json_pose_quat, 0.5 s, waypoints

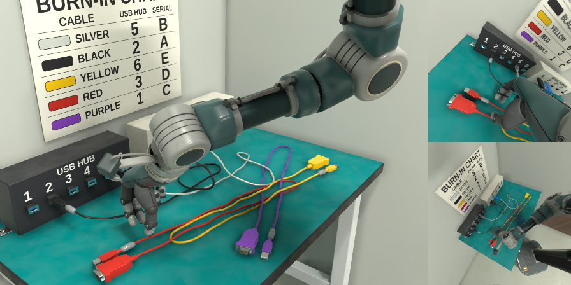R 353 -311 56, 2 1 -100, 55 -84 0, 27, tips 15 26 124, 24 68 125, 7 68 125, -10 40 66, -21 39 59. Base. Camera 260 335 486, -5 -92 -40, -100 5 0
{"arm": {"position": [0.353, -0.311, 0.056], "rotation": [0.002, -0.958, -0.286, -0.010], "gripper": 0.027, "thumb": [0.015, 0.026, 0.124], "index": [0.024, 0.068, 0.125], "middle": [0.007, 0.068, 0.125], "ring": [-0.010, 0.040, 0.066], "little": [-0.021, 0.039, 0.059]}, "base": [0.000, 0.000, 0.000]}

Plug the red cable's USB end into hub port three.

{"arm": {"position": [0.377, -0.312, 0.035], "rotation": [0.003, -0.953, -0.302, -0.009], "gripper": 0.014, "thumb": [0.016, 0.038, 0.121], "index": [0.023, 0.062, 0.124], "middle": [0.006, 0.063, 0.123], "ring": [-0.010, 0.040, 0.065], "little": [-0.021, 0.039, 0.058]}}
